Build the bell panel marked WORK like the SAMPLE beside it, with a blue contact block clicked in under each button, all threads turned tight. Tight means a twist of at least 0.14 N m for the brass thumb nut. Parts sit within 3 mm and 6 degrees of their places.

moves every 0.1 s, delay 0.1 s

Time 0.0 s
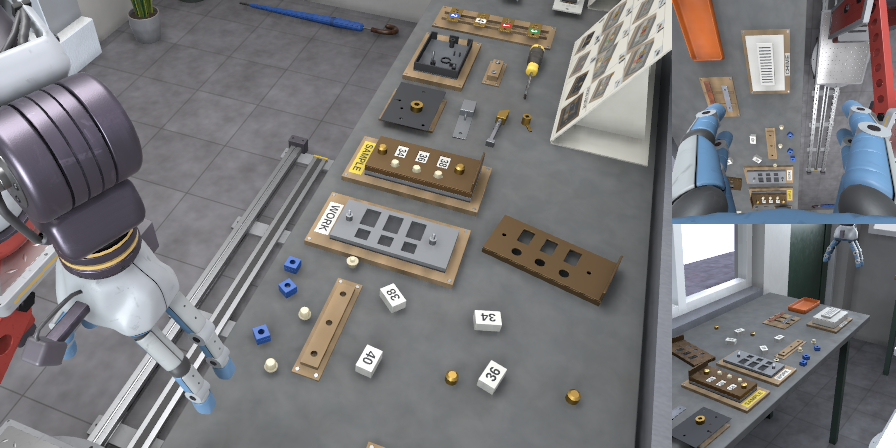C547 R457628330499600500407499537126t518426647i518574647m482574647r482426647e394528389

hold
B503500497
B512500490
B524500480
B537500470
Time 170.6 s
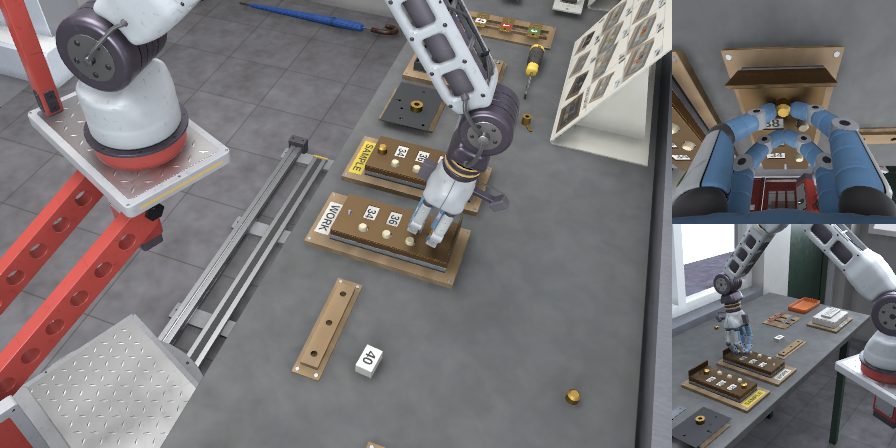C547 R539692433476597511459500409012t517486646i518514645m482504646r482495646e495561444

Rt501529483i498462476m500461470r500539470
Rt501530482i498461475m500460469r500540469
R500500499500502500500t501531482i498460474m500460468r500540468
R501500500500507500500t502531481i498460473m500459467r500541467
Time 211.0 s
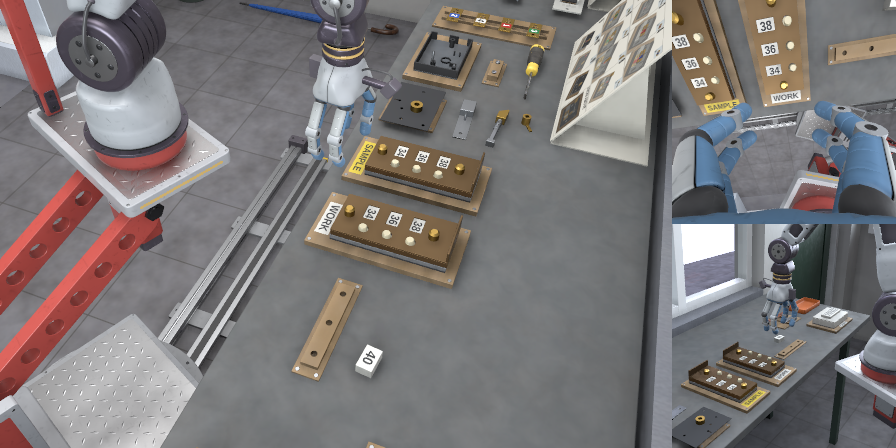C547 R503658447500600500452500412070t519457646i518542646m482542647r482458646e443525463

hold
hold
hold
hold
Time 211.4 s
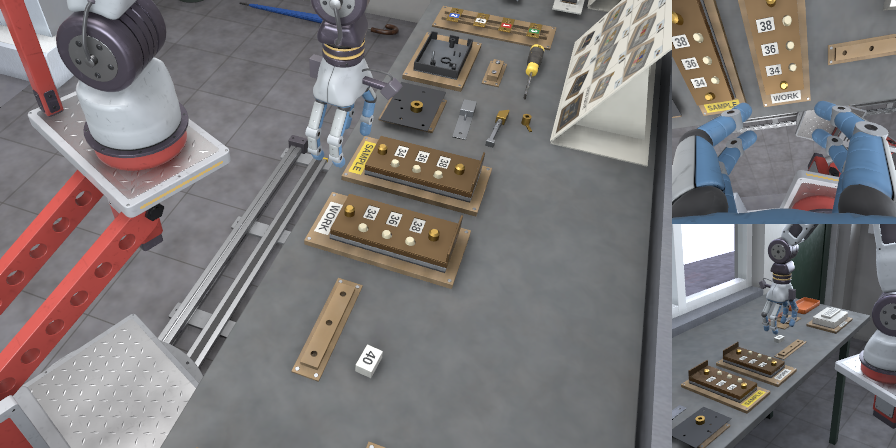C547 R503658447500600500452500412070t519457646i518542646m482542647r482458646e443525462

hold
hold
hold
hold
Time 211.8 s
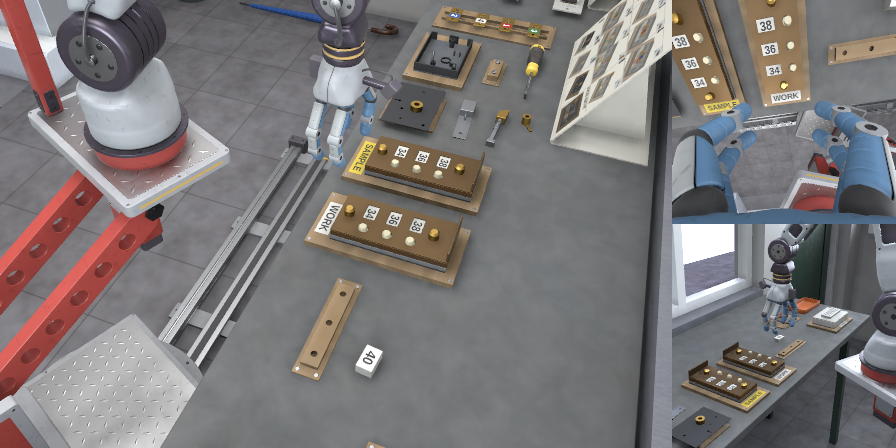C547 R503658447500600500452500412070t519457646i518542646m482542647r482458646e443525463

done
